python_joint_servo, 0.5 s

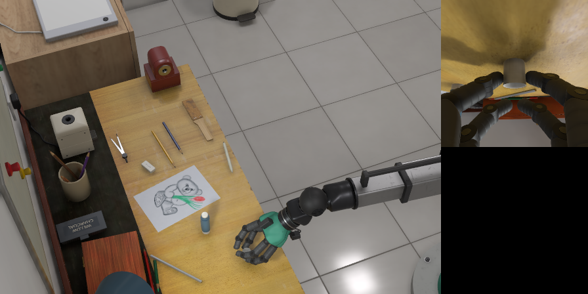R joints 53 109 109 0 -42 -90, 585 -699 36, 45 -59 -67, 79 61 0, 23, tips 18 -19 147, 18 20 147, -18 11 147, -18 -11 147. Torso joints 621. Camera 1468 -323 1644, -57 -28 -77, -41 91 -3
arm.servo_j([0.918, 0.109, 0.109, 0.001, -0.733, -1.569])
arm.gripper.move(0.023)
arm.move_thumb(0.018, -0.019, 0.147)
arm.move_index(0.018, 0.020, 0.147)
arm.move_middle(-0.018, 0.011, 0.147)
arm.move_ring(-0.018, -0.011, 0.147)
torso.move(0.621)

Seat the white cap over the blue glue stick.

arm.gripper.move(0.004)
arm.move_thumb(0.018, 0.002, 0.137)
arm.move_index(0.018, -0.009, 0.133)
arm.move_middle(-0.018, -0.018, 0.131)
arm.move_ring(-0.018, 0.018, 0.131)
